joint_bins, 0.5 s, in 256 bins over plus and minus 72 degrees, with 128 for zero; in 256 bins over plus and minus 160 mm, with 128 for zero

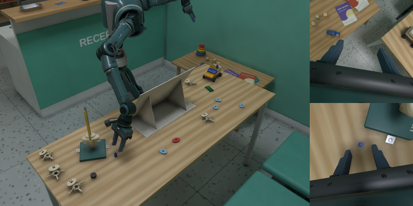R joints 100 126 -143 59 -98 50 101, -129 -748 61, -33 -16 -93, -44 90 0, 46. L joints 61 44 -47 87 -118 78 9, 618 260 305, 49 -20 -85, -37 -93 1, 78. Torso joints 434. Base. Camera -164 -1688 1006, 19 78 -59, 97 -23 0

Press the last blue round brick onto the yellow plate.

159 134 123 107 111 132 117 96 128 128 128 128 128 128 128 182 128 128 128 128
